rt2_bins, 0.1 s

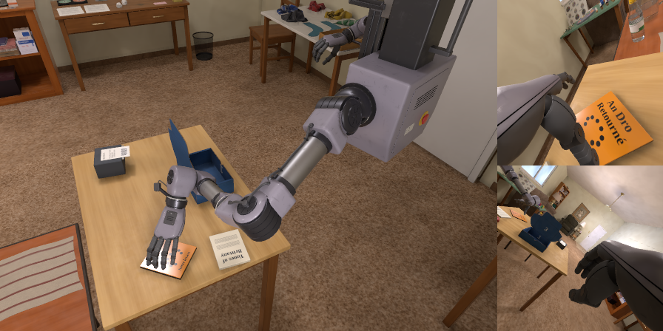R 492 -331 1107, 29 35 -89, 34 83 44, 30, tips 15 24 125, 22 69 126, 5 69 125, -13 70 121, -33 70 109. L 281 656 837, -2 3 -100, 50 -86 -4, 96, tips 15 38 107, 29 -132 105, 5 -134 105, -19 -133 102, -45 -125 82. Base. Camera -353 924 1702, 55 -53 -64, -68 -73 2

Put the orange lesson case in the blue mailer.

0 128 128 128 128 128 128 175 128 128 128 128 128 128 128 128 128 128 128 128 128 128 128 131 127 118 128 128 128 0 128 128 128 128 129 129 128 130 129 128 129 129 128 129 129 128 128 128
